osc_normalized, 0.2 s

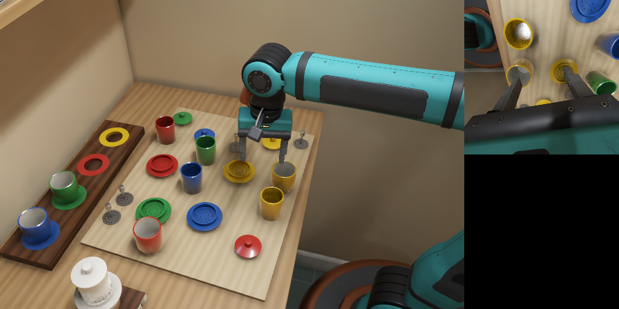R 452 56 120, 0 1 -100, 87 50 0, 76. Camera 125 653 768, 41 -60 -69, -83 -56 0

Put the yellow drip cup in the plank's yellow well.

[-0.137, -0.107, -0.062, 0.000, 0.000, 0.000, -0.38]
